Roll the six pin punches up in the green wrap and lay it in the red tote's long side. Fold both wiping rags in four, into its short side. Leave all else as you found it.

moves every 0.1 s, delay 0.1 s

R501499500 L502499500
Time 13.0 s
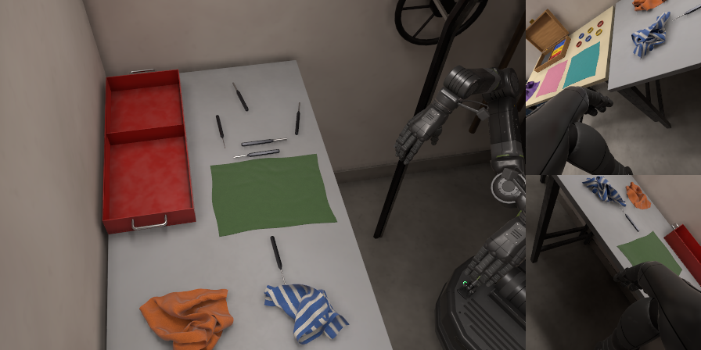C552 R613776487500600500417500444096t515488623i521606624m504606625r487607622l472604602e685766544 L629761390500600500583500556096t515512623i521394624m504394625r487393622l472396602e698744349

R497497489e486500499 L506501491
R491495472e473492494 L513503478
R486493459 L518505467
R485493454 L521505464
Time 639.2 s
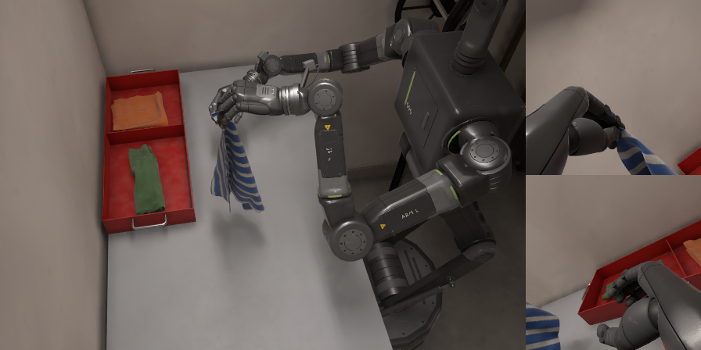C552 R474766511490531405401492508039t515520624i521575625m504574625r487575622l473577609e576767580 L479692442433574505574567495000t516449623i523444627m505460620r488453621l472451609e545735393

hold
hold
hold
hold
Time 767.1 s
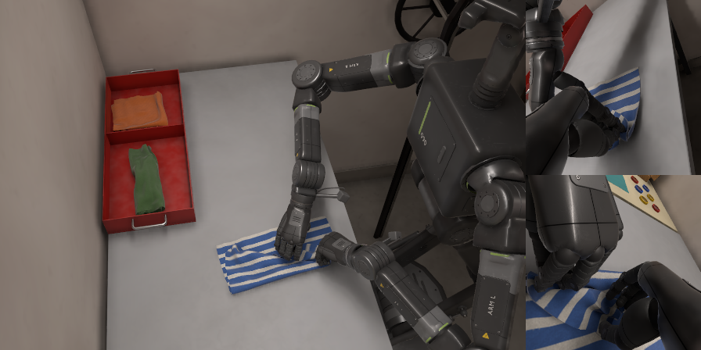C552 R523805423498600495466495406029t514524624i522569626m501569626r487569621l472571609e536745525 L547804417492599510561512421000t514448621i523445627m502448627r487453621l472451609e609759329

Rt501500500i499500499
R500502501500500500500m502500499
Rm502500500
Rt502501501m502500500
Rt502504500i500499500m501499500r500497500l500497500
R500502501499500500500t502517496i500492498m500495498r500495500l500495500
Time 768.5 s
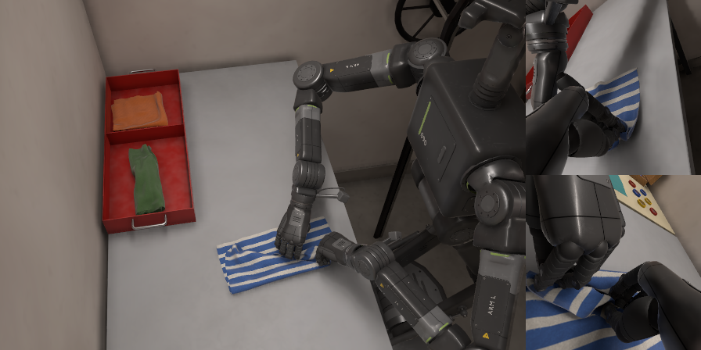C552 R523806423497600491466491406000t517546619i522560624m504560624r487558621l472561609e537746527 L547804417492599510561512421000t514448621i523445627m502448627r487453621l472451609e609759329

Rt503524486m501489496r500497500l500497500
Ri498480492
Rt503526486i498479492m500489496r500498500l500498500
Ri498479491l500498500
Rt503527485m500488495r500498500
Rt503528484i498478490l500498500
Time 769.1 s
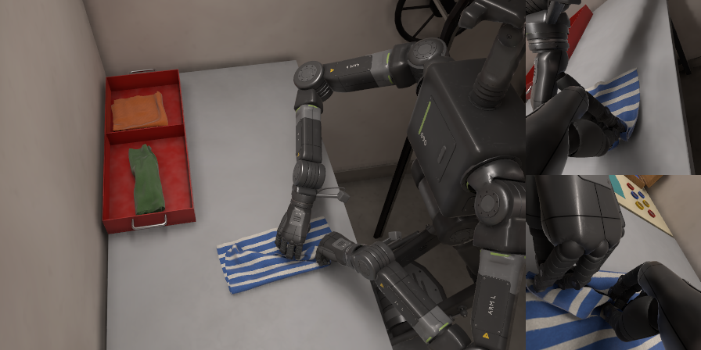C552 R523806423496599490466489407000t518545620i523560625m504559625r487555621l472557609e538746527 L547804417492599510561512421000t514448621i523445627m502448627r487453621l472451609e609759329

Rr500498500
Rm500487495
Ri490482492r500498500l501498500
Rm501488495
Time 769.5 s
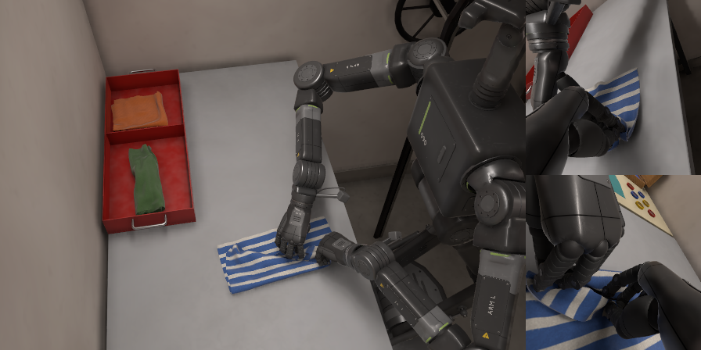C552 R523806423496599490466490407000t517550619i530555624m503557625r487553621l472555609e538747527 L547804417492599510561512421000t514448621i523445627m502448627r487453621l472451609e609759329

Rt504524486i490483493
hold
Ri492481492
Rt506524485i495478490m501486493r500499500l500499500
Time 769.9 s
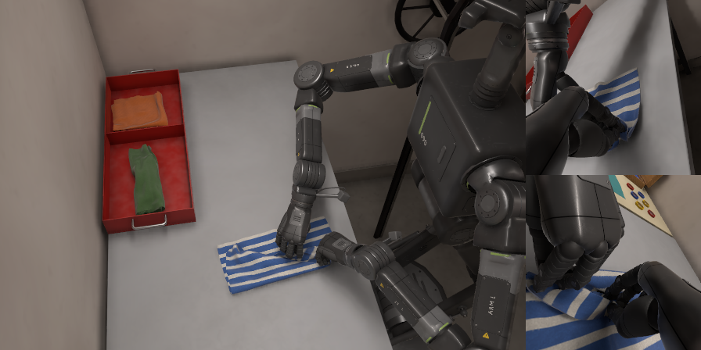C552 R523805423496599490466489407000t513551619i524557625m504558626r487551621l473553610e538746527 L547804417492599510561512421000t514448621i523445627m502448627r487453621l472451609e609759329

hold
Ri498476489
Rm502485493r500499500l500499500
hold
R500499502500501500500
R500495502501502500500
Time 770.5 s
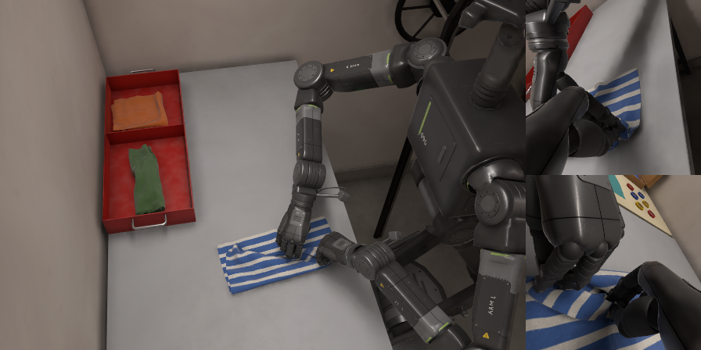C552 R523805423496599490466489407000t511551619i521558626m503559627r487550621l473552610e538746527 L547804417492599510561512421000t514448621i523445627m502448627r487453621l472451609e609759329

R500492503501502499500m502484492
R500489503501502499500t509525485i499476489
R501489505501504500500
R502488507501506500500
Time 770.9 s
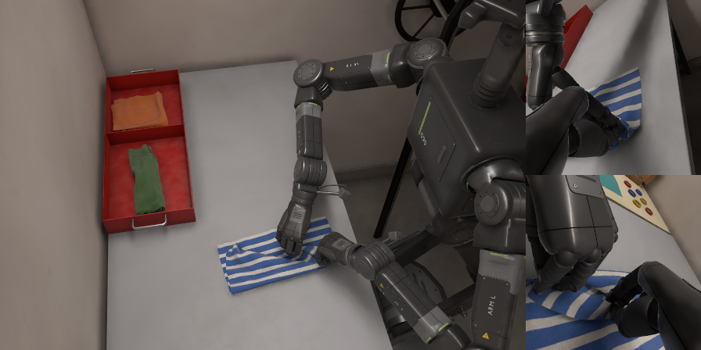C552 R523802424497600492462491408000t511551619i521558626m502559627r487550621l473552610e538745528 L547804417492599510561512421000t514448621i523445627m502448627r487453621l472451609e609759329

R503488510501508500500r500499500l500499500
R504487512500510500500
R504488514500511499500m502483492e504500510
R504489515501512499500e503499509
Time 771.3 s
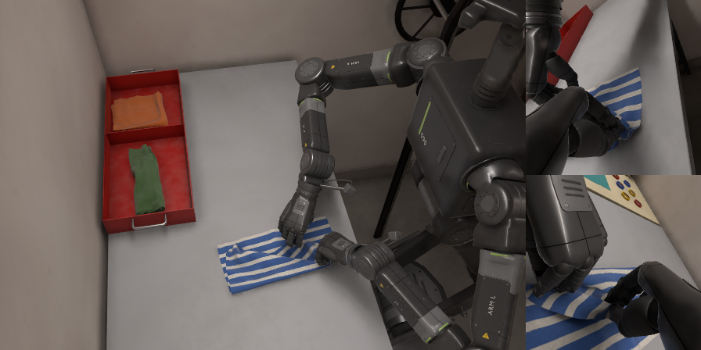C552 R525798428496600493450492414000t511551619i522558626m502559627r487549621l473551610e539746532 L547804417492599510561512421000t514448621i523445627m502448627r487453621l472451609e609759329

R502491511501508500500i498475489m503483492
Rt509525485
R498497502500501500500
hold
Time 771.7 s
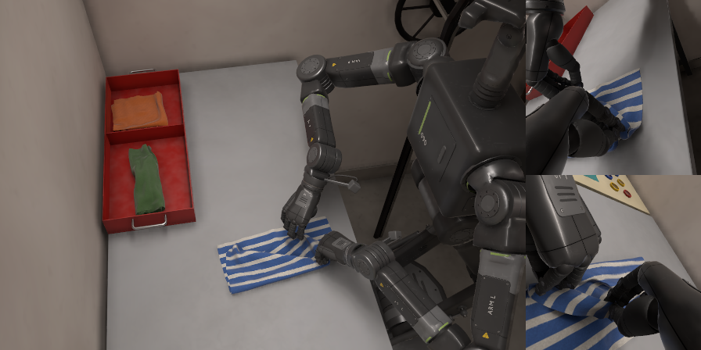C552 R526796431496600494444493417000t512551619i522558626m503559627r487549621l473551610e540746533 L547804417492599510560513421000t514448621i523445627m502448627r487453621l472451609e609759329

Ri497475488m501483491
Rr500499500l500499500
R500499501500502500500t508526484
R505500503500508500500m504484492
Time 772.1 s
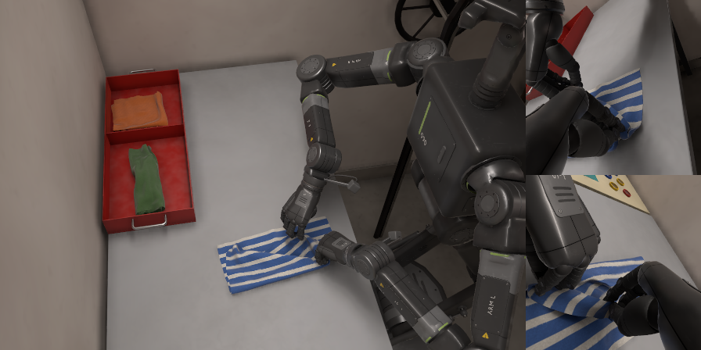C552 R526796431496600494443493418000t512551619i523557626m500557627r487548621l473550610e540746533 L547804417492599510560513421000t514448621i523445627m502448627r487453621l472451609e609759329

R509501504500513500500
R511502506500516500500
R511503508500516500500
R512503509500516500500
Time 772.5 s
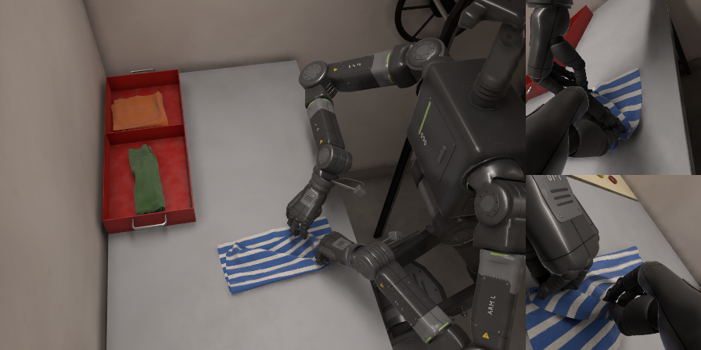C552 R530797433495600495428493431000t512552619i524557626m502558627r487548621l473550610e543752532 L547804417492599510561512421000t514448621i523445627m502448627r487453621l472451609e609759329

R511504510501516501500
R511505509501515500500
R511506509500514500500
R511507509500514500500e508513495
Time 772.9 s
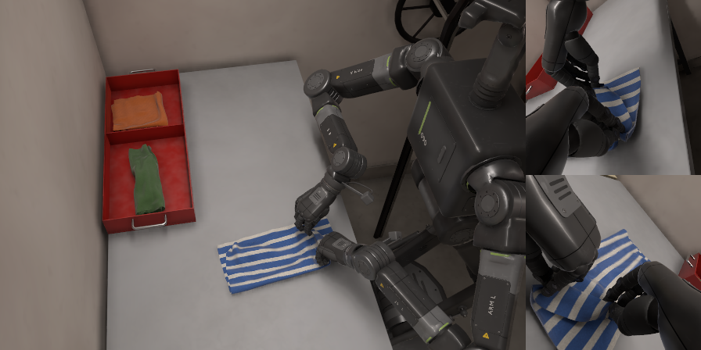C552 R534799437494600496415493448000t512552619i524557626m502558627r487548621l473550610e547759530 L547804417492599510561512421000t514448621i523445627m502448627r487453621l472451609e609759329

R510506508500512500500e507511494
R506503504501507500500e503506495
hold
hold
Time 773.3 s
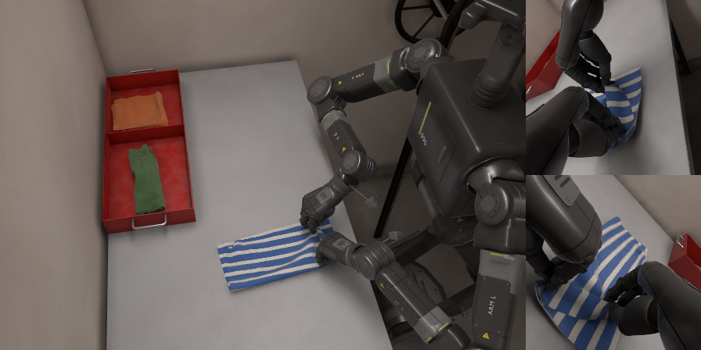C552 R537801438493600497410493458000t512552619i524557626m502558627r487548621l473550610e549762529 L547804417492599510561512421000t514448621i523445627m502448627r487453621l472451609e609759329

R499500501500500500500
hold
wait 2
R499502500500503499500
R497505500500505499500
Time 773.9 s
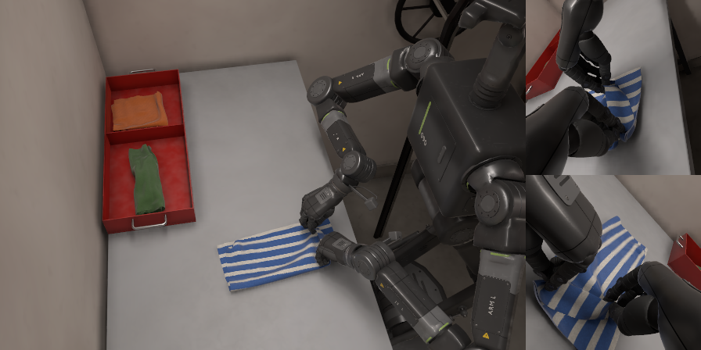C552 R536801439494600497409493459000t512552619i524557626m502558627r487548621l473550610e549762528 L547804417492599510561512421000t514448621i523445627m502448627r487453621l472451609e609759329

R497506500500506499500
R497506500500506499500
hold
hold
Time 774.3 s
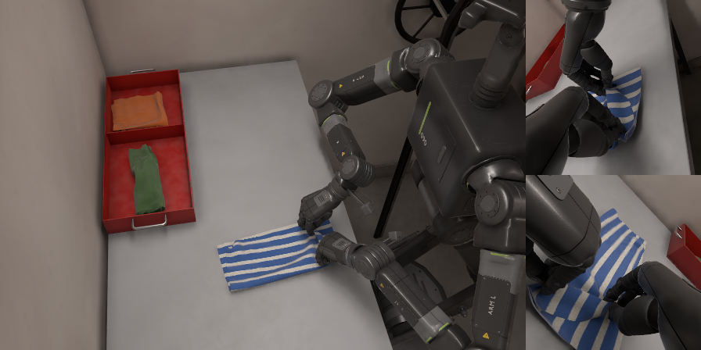C552 R535803438495600498406495466000t512552619i524557626m502558627r487548621l473550610e550764527 L547804417492599510561512421000t514448621i523445627m502448627r487453621l472451609e609759329

R499499501
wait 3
R501500501t508525485
R502500502500501500500t506513492i496485493m503491494r499506501l499506501
R503500502t504489502i498502498m502504497r500515501l497515501
R502499502500501500500t503472505i499514499m502513499r500519501l499519500
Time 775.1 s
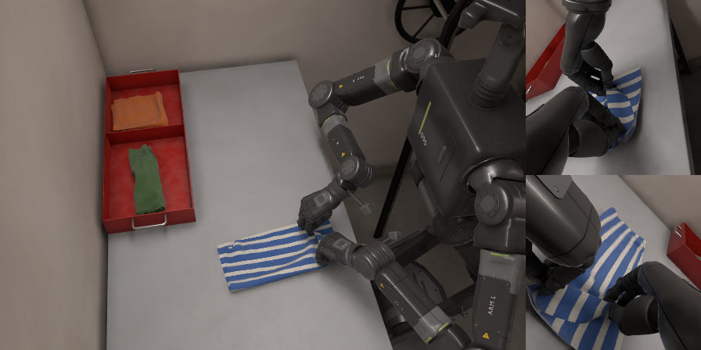C552 R536804439495600498406495467000t512552619i523558626m502559627r487551622l472553610e550764527 L547804417492599510561512421000t514448621i523445627m502448627r487453621l472451609e609759329

R502499502t504468505i499515499m501513498r500520500l501519499
R503499502500501500500t502473503i499514500m501511499r500511499
Rt500490501i499505501m500504500r500506499
R503499501500501500500t500499500i500501500
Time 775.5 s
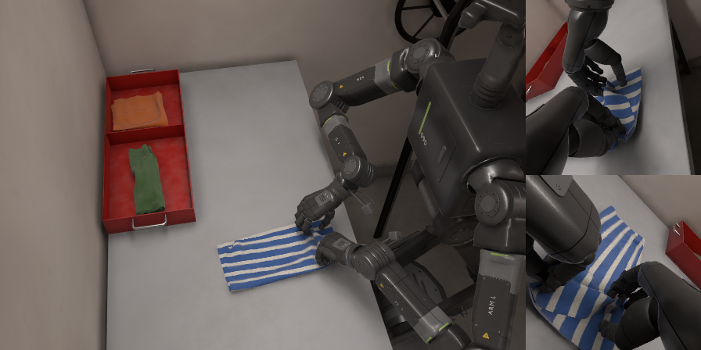C552 R537803439495600498406495468038t515520624i521573625m504573625r487572622l472574610e551764527 L547804417492599510561512421000t514448621i523445627m502448627r487453621l472451609e609759329

R503499501i500499500
R503500502500501500500t500502500i500499500
R502500502
R502500503500501500500
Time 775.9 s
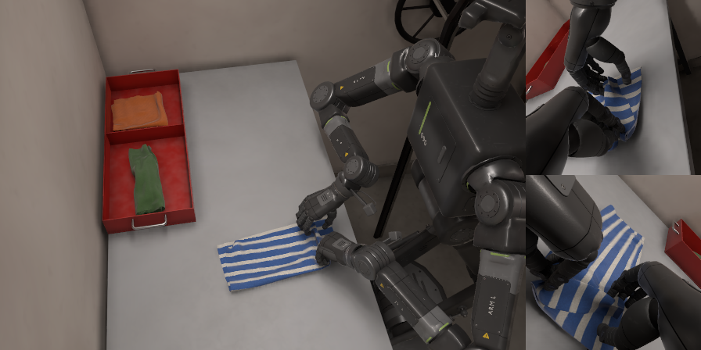C552 R538804439495600498405495469036t515521624i521573625m504573626r487573622l472575609e551765527 L547804417492599510561512421000t514448621i523445627m502448627r487453621l472451609e609759329

R502499504
R502500505500501500500
R501500506
R501500507500501500500
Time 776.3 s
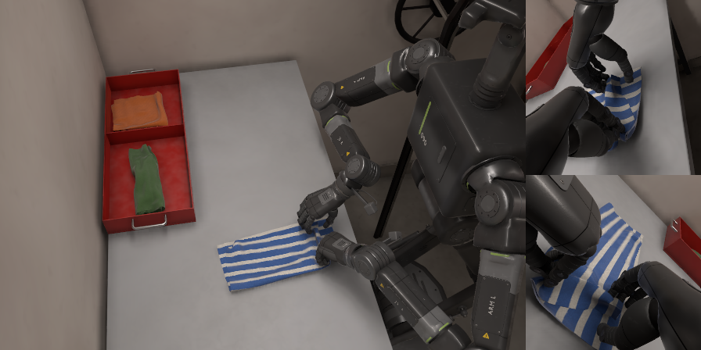C552 R538804441495600498405494470036t515521624i521572626m504573626r487573622l472575609e552765528 L547804417492599510561512421000t514448621i523445627m502448627r487453621l472451609e609759329

R501500507
R501500507500501500500
hold
hold
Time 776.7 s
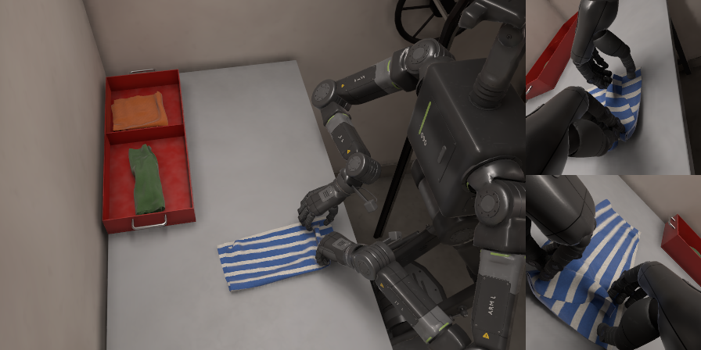C552 R539804443495600498404494471036t515521624i521572626m504573626r487573622l472575609e553765530 L547804417492599510561512421000t514448621i523445627m502448627r487453621l472451609e609759329

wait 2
R500499501
R500500501
R501502501500500499500
R501505500
R501505499500500499500
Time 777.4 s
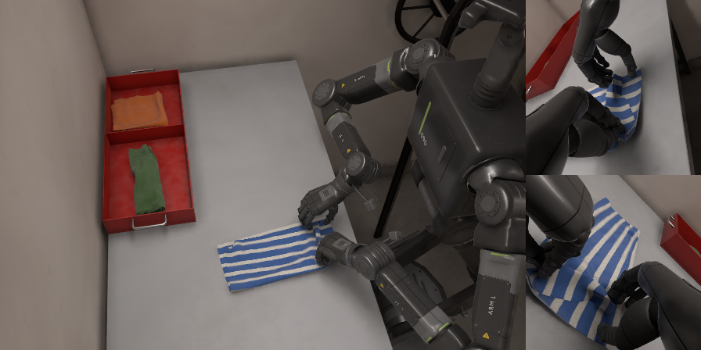C552 R539804444495600498404495471036t515521624i521572626m504573626r487573622l472575609e553765530 L547804417492599510561512421000t514448621i523445627m502448627r487453621l472451609e609759329

R501504499501500499500e498499498
Re497498499
R500502501
hold
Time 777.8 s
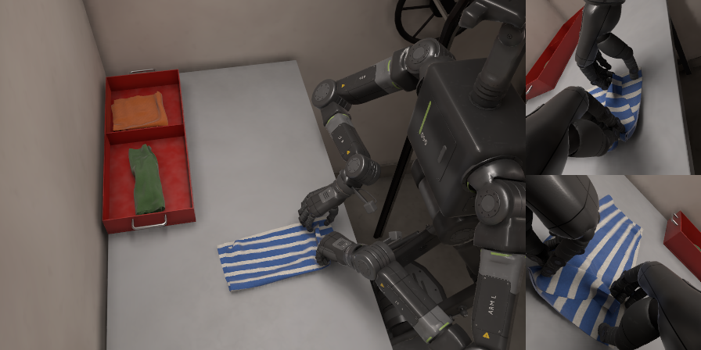C552 R539805443496600499404496471036t514522624i521572626m504573626r487573622l472575609e553765529 L547804417492599510561512421000t514448621i523445627m502448627r487453621l472451609e609759329

hold
R499502501t501504501i500494500m500494500r500495500l500496500
R498502500499500501500
Rt501504500i500494500m500494500r500495500l500495500
R497503500t501507500i500494500m500494500r500495500l500495500
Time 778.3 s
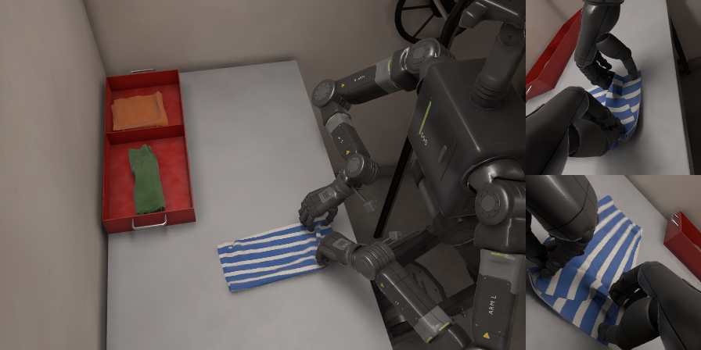C552 R539805443496600498404496471028t514523625i521567626m504567626r487568622l472571609e553765530 L547804417492599510561512421000t514448621i523445627m502448627r487453621l472451609e609759329

R497503500500500501500i500494500m500494500r500495500l500495500
R496503500t501506500i500494500m500494500r500495500l500494500
R497503501500500502500t501507500i500494500m500494500r500495500l500494500
R497503501i500494500m500494500r500495500l500494500
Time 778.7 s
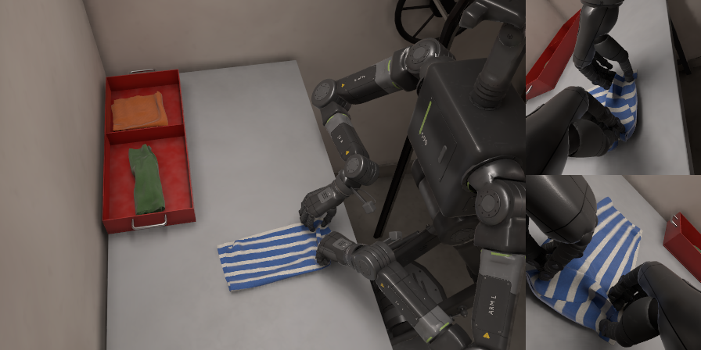C552 R538805443495600498404495471016t515529625i521560626m504560626r487562622l472564609e553765529 L547804417492599510561512421000t514448621i523445627m502448627r487453621l472451609e609759329

R497503500t500507499i500493499m500494499r500495500l500494500
R496503500500500501500t500507499i500493499m500494499r500495500l500494500
R496503500t500507500i500494500m500494500r500495500l501494500
R497502501500500501500i500495500m500495500r500495500l501494500
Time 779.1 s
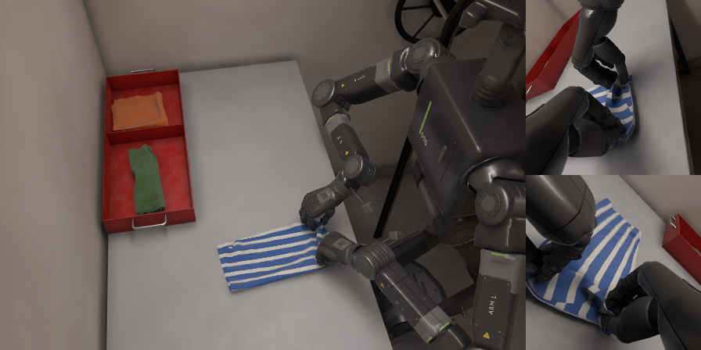C552 R537805442494600498405494471002t515535625i521553626m504552625r487556622l472556610e552765529 L547804417492599510561512421000t514448621i523445627m502448627r487453621l472451609e609759329

R497503501500500501500t500505500i500494499m500495500r500495500l500494500
R497503501t501510497i499493498m500497499r500493500l500494500
R497503501500501501500t503527489i498485494m501493497
Rt505540479i497478489m501489494
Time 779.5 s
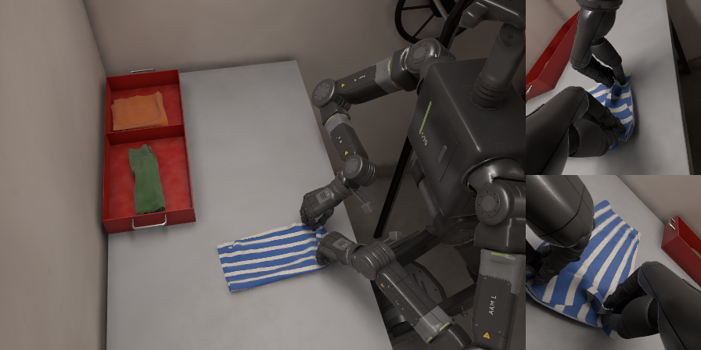C552 R536805442493600497405493471000t515537625i521550625m504549625r487548622l472549610e552765529 L547804417492599510561512421000t514448621i523445627m502448627r487453621l472451609e609759329

R499503501t506543475i497476487m501488493
hold
Rt506542476m498488493
hold
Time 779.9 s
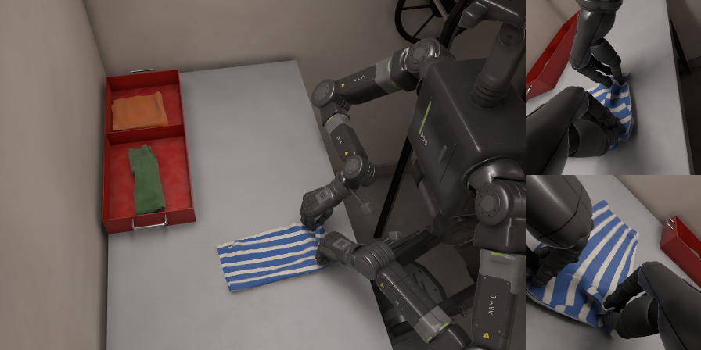C552 R536805442492600497404492472000t515539624i522549625m505549625r487547622l472548610e552765529 L547804417492599510561512421000t514448621i523445627m502448627r487453621l472451609e609759329

Rt506541476i496477488
Rt507541476i496476487m502489494
hold
Rt507541476
Rm503489494
R500501501 L499498501
R500497501 L499495501
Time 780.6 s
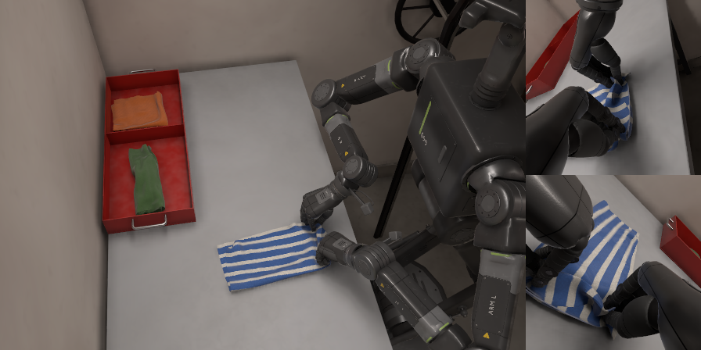C552 R536805442492600497404492472000t513540624i522549625m503547625r487547622l472548610e552765529 L547804417492599510561512421000t514448621i523445627m502448627r487453621l472451609e609759329

R500494501 L498492500
R499491501500499499500 L498491500
R498488500 L497490500499499500500
R496484499 L495486500499498500500
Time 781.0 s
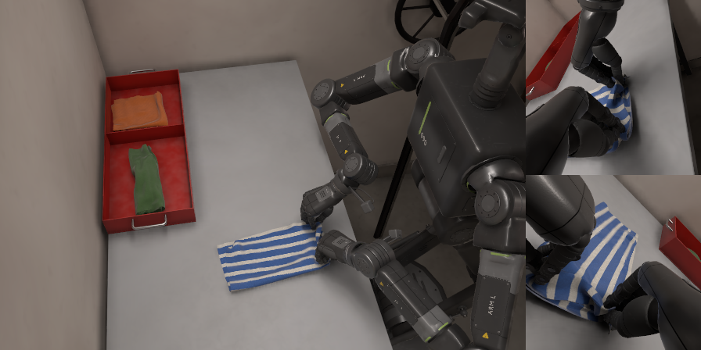C552 R536802442493600497405493471000t513541624i522549625m503547625r487547622l472548610e552764529 L546801417492599509561512422000t514448621i523445627m502448627r487453621l472451609e608758328

R494482499500499500500 L493483499499497499500
R493481499e489491497 L492482498
R494485499500499500500 L493486499499498499500
R497491499
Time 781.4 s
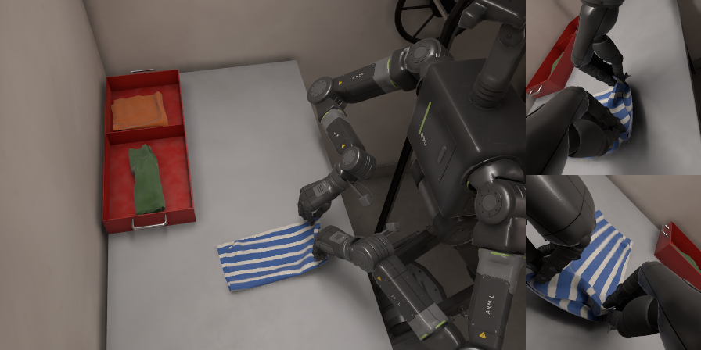C552 R533795441493600497405493470000t513541624i522549625m503547625r487547622l472548610e548761528 L543795416493599508563510423000t514448621i523445627m502448627r487453621l472451609e604758328

L499497500
Rt508540477m503488494
hold
Rm503488493
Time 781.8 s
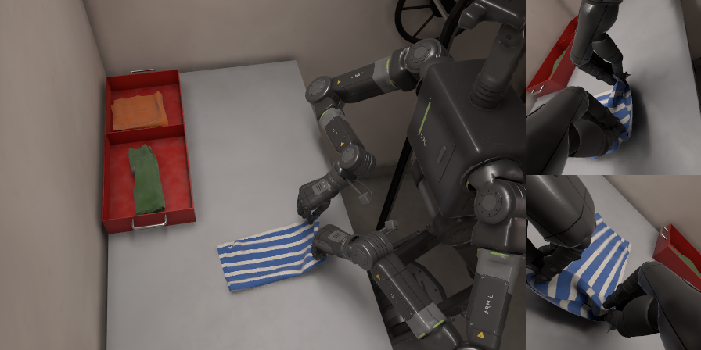C552 R533795441494600497405493469000t513542624i522550625m503548626r487547622l472548610e548761528 L543794416493599508564510424000t514448621i523445627m502448627r487453621l472451609e604758329

hold
hold
L500500500
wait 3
R493493499 L492490498
R486486496499499500500 L483482495499499500500
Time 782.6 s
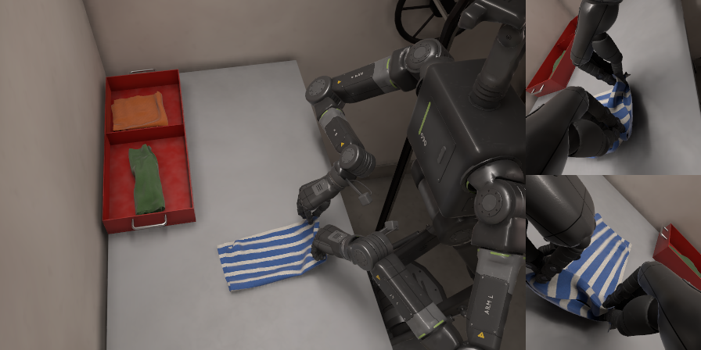C552 R532794441494600497405493469000t513542624i522550625m503548626r487547622l472548610e547760528 L542793415494600507564510424000t514448621i523445627m502448627r487453621l472451609e603757328

R480482494 L477477494
R479483494499498499500 L476480494499499499500
R477486494499498498500 L473482492500498498500
R475488494499498497500 L469483491500498497500
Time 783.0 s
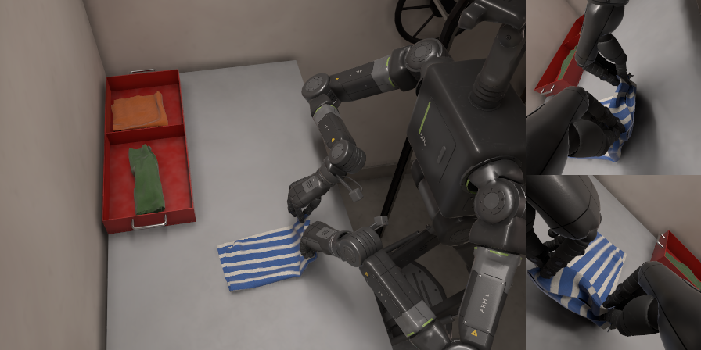C552 R524788439495600496406494467000t513542624i522550626m503548626r487547622l472548610e544756527 L532785412495600507565509425000t514448621i523445627m502448627r487453621l472451609e595754329

R473490493499498496500e490486497 L467486491500498497500
R472492493499498496500 L467489491500498497500
R470495493499499496500 L466493491500498497500
R470498492500499496500 L465497490500498497500
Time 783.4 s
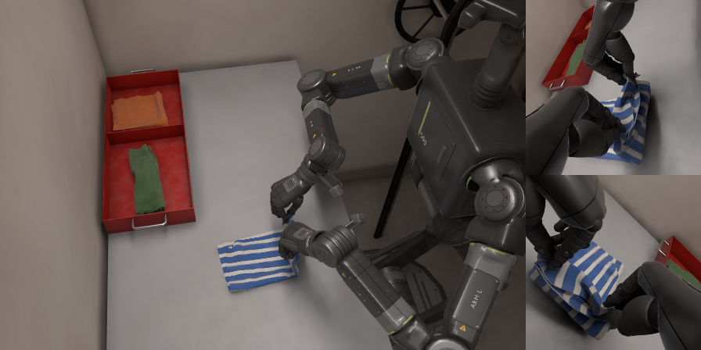C552 R512785436501600495406499465000t513542624i522550626m503548626r487547622l472548610e540752525 L519781409499600507568505427000t514448621i523445627m502448627r487453621l472451609e586752332

R470501492500499495500 L466502491500498497500
R471504492499499495500 L467506490500498496500
R471507493499499495500 L468510491500498496500
R472509493500499495500 L469512492500498497500
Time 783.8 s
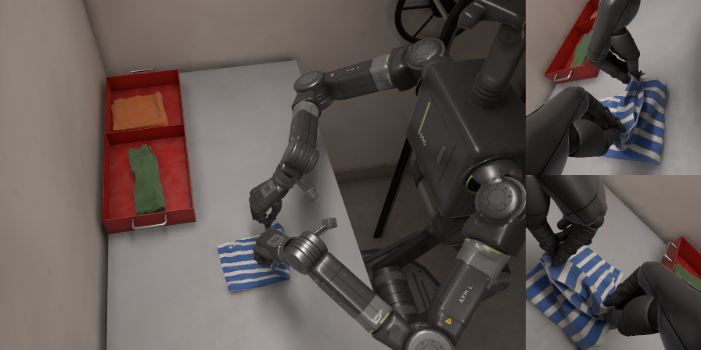C552 R500787432509599494407506464000t513542624i522550626m503548626r487547622l472548610e537750521 L505784405505600507570501428000t514448621i523445627m502448627r487453621l472451609e578752337

R475511494500499495500 L473514493500498497500
R478512494500499496500e495496488 L476514493499498497500
R481512495500500497500 L480515494499499498500
R483512495500500497500 L483516496500499498500
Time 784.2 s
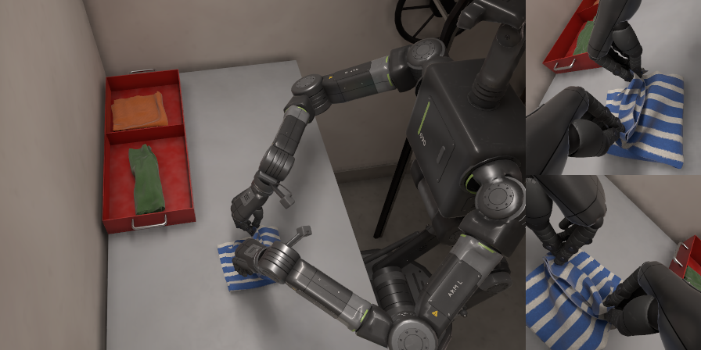C552 R490792430515599495408512463000t513542624i522550626m503548626r487547622l472548610e535748515 L494790402510599507571498430000t514448621i523445627m502448627r487453621l472451609e572752343

R485513496 L484516496500499498500
R485514497499499498500 L485516496500499498500
R486514497500499497500 L485516496
R487513497 L487516497500499498500
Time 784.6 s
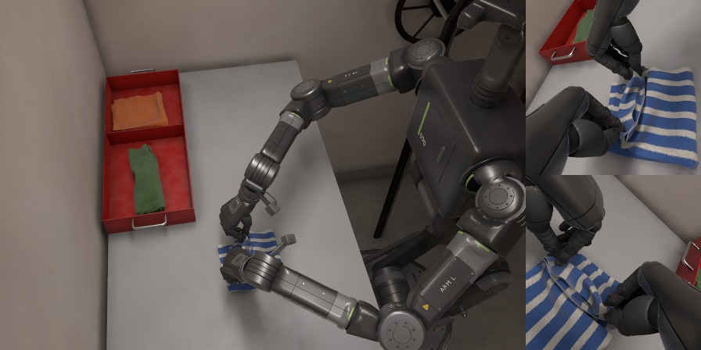C552 R484798428520598495409516462000t513542624i522550626m503548626r487547622l472548610e535749510 L488797400513599507571496430000t514448621i523445627m502448627r487453621l472451609e568753348

R491508498500500499500 L491510498
hold
hold
hold
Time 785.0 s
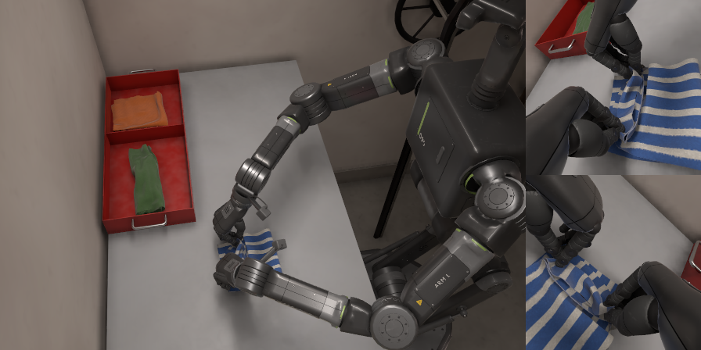C552 R482800427521598495409517462000t513542624i522550626m503548626r487547622l472548610e535749508 L485800400514599507572495431000t514448621i523445627m502448627r487453621l472451609e566753350

hold
hold
R501501500500500499500 L502501501
R502502500 L504502501500500499500
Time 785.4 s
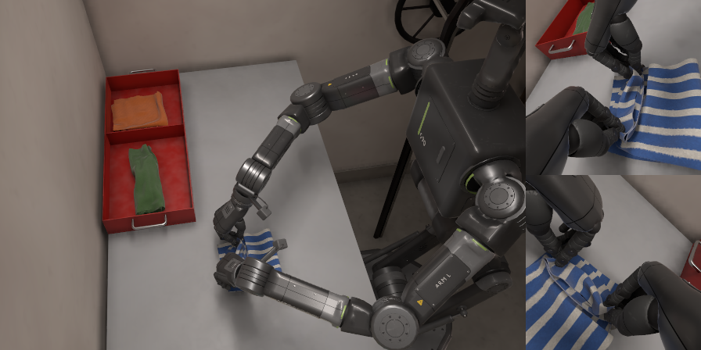C552 R482800428521598495409517462000t513542624i522550626m503548626r487547622l472548610e535749508 L485800400514599507572495431000t514448621i523445627m502448627r487453621l472451609e567753350

R503503501500500499500 L505503501
R503503501501500499500 L505503501500500498500
R502503501501500498500 L505503501501500498500
R502502500 L504503501
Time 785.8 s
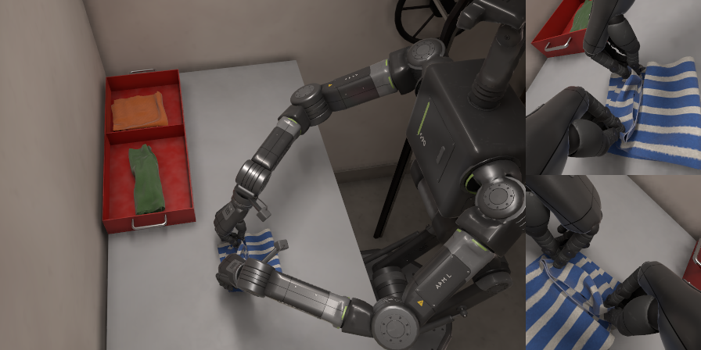C552 R482802427523597496410520462000t513542624i522550626m503548626r487547622l472548610e535749507 L487802400517598508572493431000t514448621i523445627m502448626r487453621l472451609e567754350

R502501501500500499500 L503502501500500499500
hold
hold
hold
